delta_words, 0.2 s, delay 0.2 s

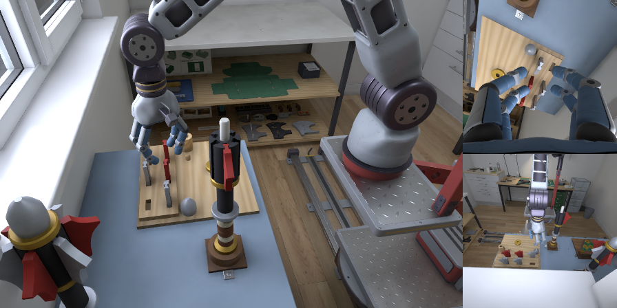R -154 469 591, 1 100 -1, -81 1 -59, 39, tips 18 -28 147, 18 27 146, -18 27 147, -18 -27 147. Base. Camera 686, 0 63 78, 100 -1 0

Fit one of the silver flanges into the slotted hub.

R left 10 down 67 away 38 cw 25 open 1t500500500i500500500m500500500r500500500 B500500500
